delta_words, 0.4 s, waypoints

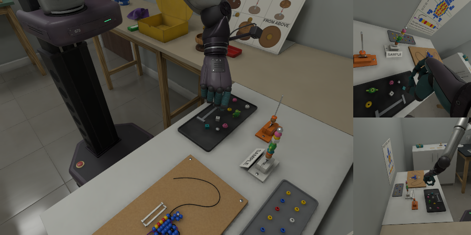R 104 375 446, 0 100 0, -2 0 -100, 3, tips 18 33 107, 19 58 108, 6 44 64, -9 41 57, -22 41 52. Camera 477, -3 68 73, 100 4 0

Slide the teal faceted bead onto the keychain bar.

R right 101 up 52 near 8 ccw 13 close 3t500506497i501494497m500501499r499501498l500500500
